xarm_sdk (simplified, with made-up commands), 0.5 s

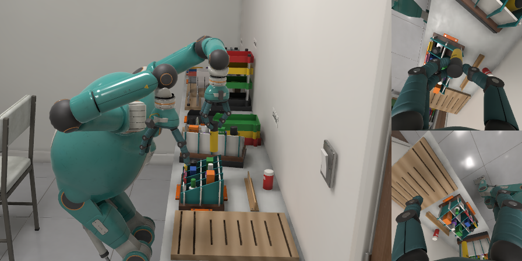R 226 -486 215, 0 0 -100, -87 49 0, 126, tips 0 -75 145, 12 74 146, -12 74 146. L 384 -156 202, -3 -1 -100, 94 35 -3, 20, tips 0 18 145, 12 -20 147, -12 -19 146. Base. Camera 315 -1813 754, 0 94 -33, 100 1 2
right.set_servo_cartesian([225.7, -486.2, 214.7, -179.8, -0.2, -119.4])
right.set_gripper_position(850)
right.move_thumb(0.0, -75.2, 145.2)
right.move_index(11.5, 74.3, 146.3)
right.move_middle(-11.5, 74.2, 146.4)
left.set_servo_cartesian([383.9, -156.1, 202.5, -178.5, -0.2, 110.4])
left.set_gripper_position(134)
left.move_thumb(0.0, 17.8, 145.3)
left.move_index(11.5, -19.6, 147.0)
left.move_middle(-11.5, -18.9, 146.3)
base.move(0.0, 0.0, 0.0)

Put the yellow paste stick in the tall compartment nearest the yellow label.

right.move_thumb(0.0, -75.5, 145.1)
right.move_index(11.5, 74.2, 146.4)
right.move_middle(-11.5, 74.2, 146.2)
left.set_servo_cartesian([368.0, -187.9, 194.9, -178.2, 0.1, 119.6])
left.set_gripper_position(35)
left.move_thumb(0.0, 3.7, 139.9)
left.move_index(11.5, -6.7, 143.0)
left.move_middle(-11.5, -8.6, 142.9)
